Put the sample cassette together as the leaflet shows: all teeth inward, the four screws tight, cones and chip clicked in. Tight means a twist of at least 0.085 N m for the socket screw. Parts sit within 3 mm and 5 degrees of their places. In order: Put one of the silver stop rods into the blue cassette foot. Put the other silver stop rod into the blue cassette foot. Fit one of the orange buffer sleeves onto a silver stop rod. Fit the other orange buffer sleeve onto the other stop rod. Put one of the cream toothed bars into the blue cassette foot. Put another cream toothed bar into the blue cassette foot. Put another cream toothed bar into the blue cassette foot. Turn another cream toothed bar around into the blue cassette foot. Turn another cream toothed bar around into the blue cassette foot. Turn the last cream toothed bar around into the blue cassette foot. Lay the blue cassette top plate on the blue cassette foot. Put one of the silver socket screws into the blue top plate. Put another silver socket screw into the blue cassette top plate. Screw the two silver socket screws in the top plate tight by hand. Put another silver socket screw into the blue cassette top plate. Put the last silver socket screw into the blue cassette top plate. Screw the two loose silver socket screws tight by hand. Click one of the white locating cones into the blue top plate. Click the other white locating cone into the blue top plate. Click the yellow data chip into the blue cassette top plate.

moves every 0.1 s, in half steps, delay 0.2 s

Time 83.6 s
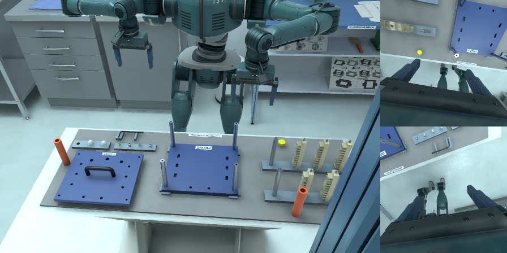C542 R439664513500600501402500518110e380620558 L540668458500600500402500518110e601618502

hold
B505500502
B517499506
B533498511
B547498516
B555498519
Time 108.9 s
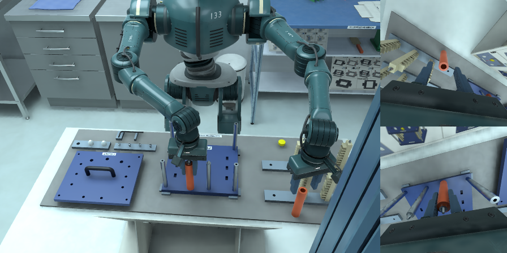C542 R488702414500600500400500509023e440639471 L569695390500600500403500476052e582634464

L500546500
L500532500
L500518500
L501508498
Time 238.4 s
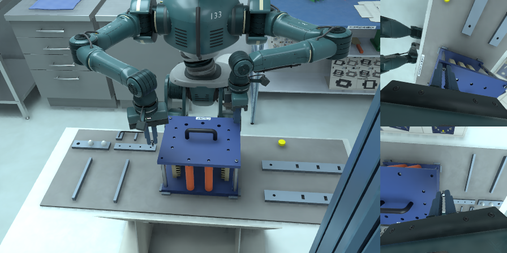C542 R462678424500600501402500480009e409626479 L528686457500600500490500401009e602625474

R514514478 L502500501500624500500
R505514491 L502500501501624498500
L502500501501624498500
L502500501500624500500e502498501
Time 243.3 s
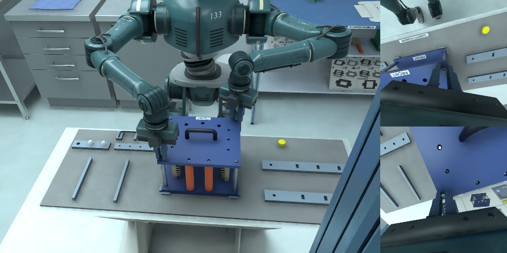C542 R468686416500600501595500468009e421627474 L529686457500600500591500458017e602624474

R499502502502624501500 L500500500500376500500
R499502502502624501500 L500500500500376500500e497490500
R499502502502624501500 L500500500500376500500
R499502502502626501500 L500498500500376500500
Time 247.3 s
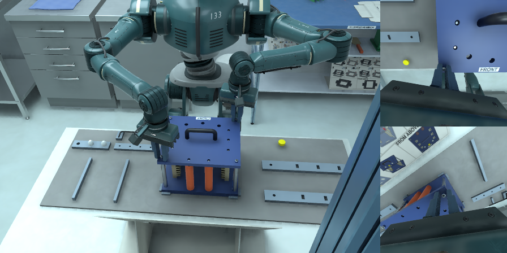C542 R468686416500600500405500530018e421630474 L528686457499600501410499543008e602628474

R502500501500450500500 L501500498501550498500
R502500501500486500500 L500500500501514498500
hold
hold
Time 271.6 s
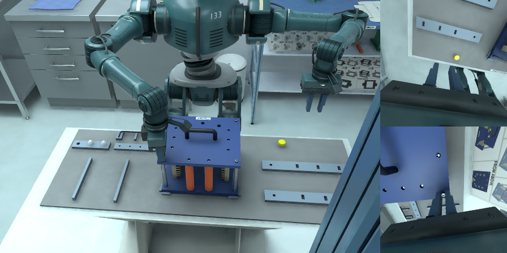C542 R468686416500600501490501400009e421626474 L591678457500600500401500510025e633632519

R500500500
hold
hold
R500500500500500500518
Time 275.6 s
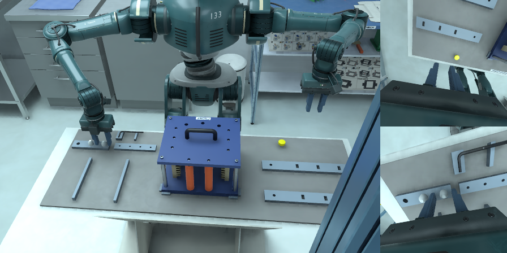C542 R406720468500600501600500491038e369637527 L591678457500600500401500510025e633632519

hold
hold
hold
hold
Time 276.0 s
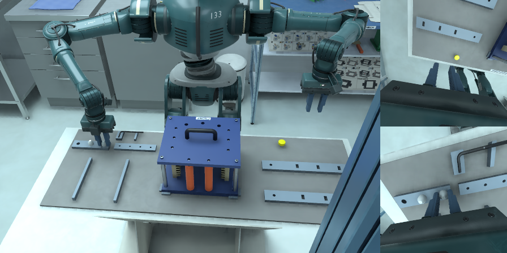C542 R406721468500600500600500491020e370636526 L591678457500600500401500510025e633631519

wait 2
R500488500
R503472500
R514450496
R532436493
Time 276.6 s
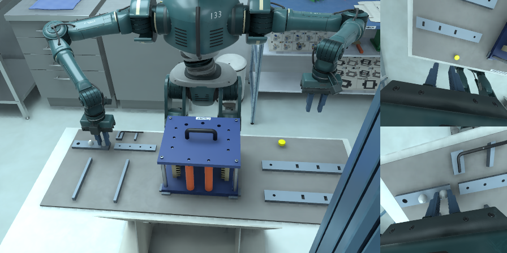C542 R406720468500600500600500491019e369636526 L591678457500600500401500510025e633631519

R562430490
R588426486
R604424484e527472428 Le500502500
R609424483
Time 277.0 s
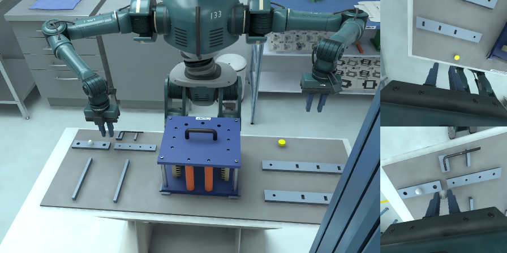C542 R416707466500600500600500491019e370634525 L591678457500600500401500510025e633631519

R612422483
R613422481
R613426481
R616432481e576456418
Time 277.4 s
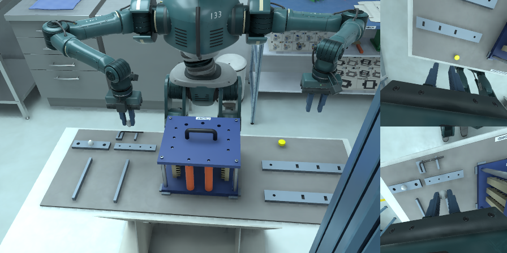C542 R439690463499600500600501491019e377628509 L591678457500600500401500510025e633632519

R622444481e587458420
R628456480e598466423
R632476479e607478428
R633490477
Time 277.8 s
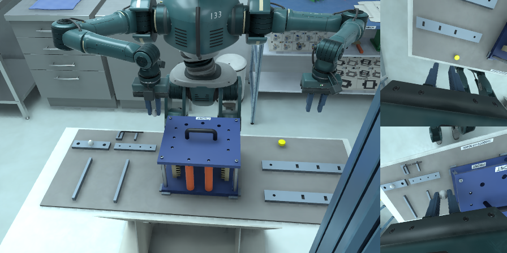C542 R463677459499600501600501490019e393619491 L591678457500600500401500510025e633632519

R632506479
R629516479
R620518480
R605518482
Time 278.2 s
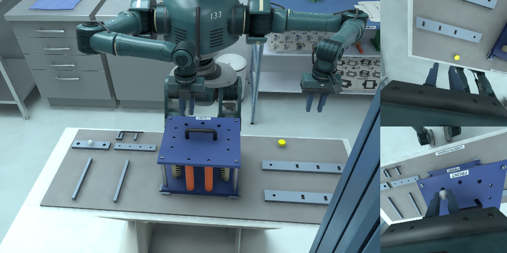C542 R491676454499600501600501490019e417616478 L591678457500600500401500510025e633632519

R581518485500500497500
R557520489
R528518492
R508516497
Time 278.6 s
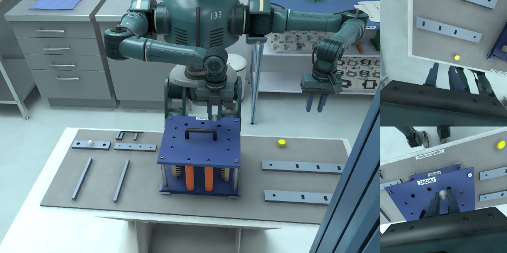C542 R511679451499600501600501490019e438619472 L591678457500600500401500510025e633632519

hold
hold
hold
hold
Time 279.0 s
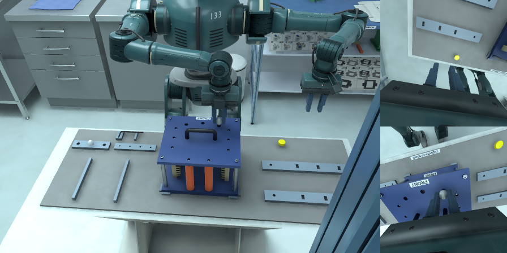C542 R514682451500600501600500490019e442621472 L591678457500600500401500510025e633632519

hold
R500504500
R500510500
R500514500
R500514500
R500510500
R500504500
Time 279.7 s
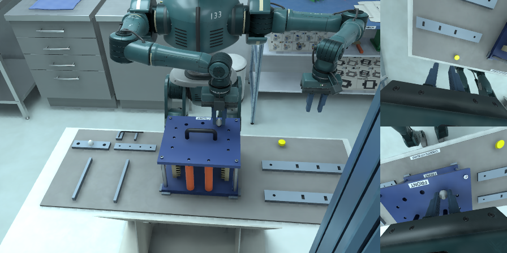C542 R514683451500600501600500490019e442621472 L591678457500600500401500510025e633632519

hold
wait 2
R500504500
R500510500
R500514500
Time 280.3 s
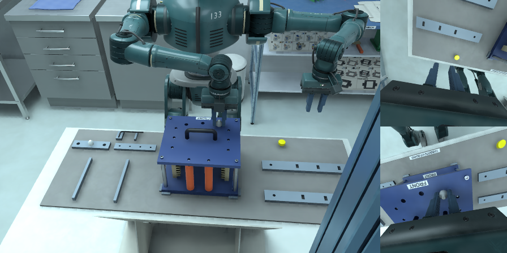C542 R514684451500600501600500490019e442622472 L591678457500600500401500510025e633632519

R500514500
R500520500
R500524500
hold
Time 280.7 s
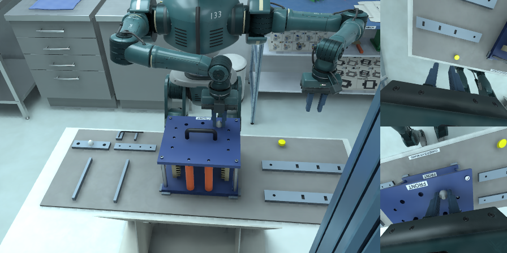C542 R514686451500600500600500490019e442623471 L591677458500600500401500510025e633632519

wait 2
R500514500
R500506500
R500500500
R500494500
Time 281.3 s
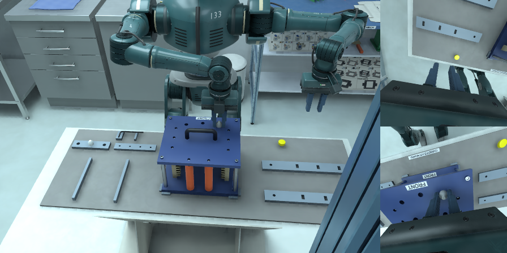C542 R514686451500600500600500490019e442623471 L591678458500600500401500510025e633632519

R500492500
hold
hold
R500492500500500500518
hold
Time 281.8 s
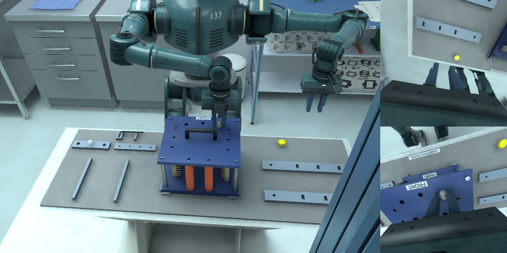C542 R514686451500600501600500490019e442623471 L591678457500600500401500510025e633632519

hold
hold
hold
hold
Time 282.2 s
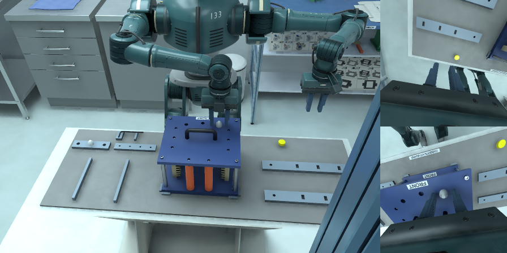C542 R514685451500600500600500490037e442622472 L591677457500600500401500510025e633632519

R500494500
R500480500
R485472503
R461472506
R430478511
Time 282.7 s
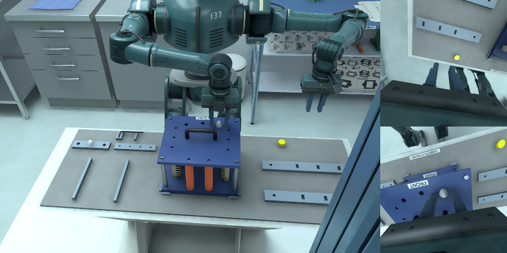C542 R514683451500600501600500491037e442621472 L591678457500600500401500510025e633632519

R400488515
R379498518
R368502521
R364502523
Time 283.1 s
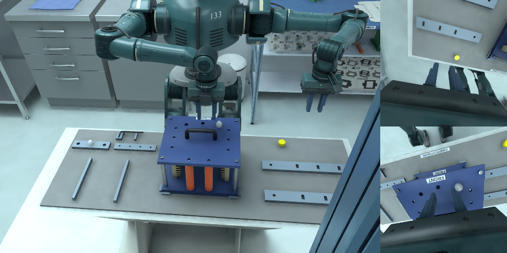C542 R500678453500600500600500490037e428618474 L591678457500600500401500510025e633632519

R363502522e381498564
R362506519
R364512520
R365524522500500503500
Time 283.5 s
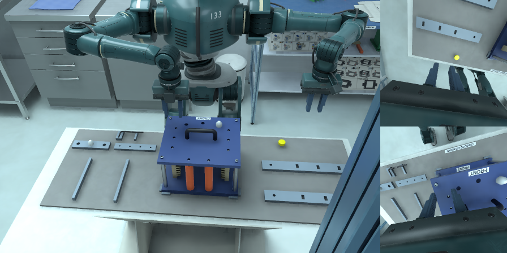C542 R473679457501600501600499490037e403619484 L591678457500600500401500510025e633632519

R368534521
R372546520
R378558519
R381566519
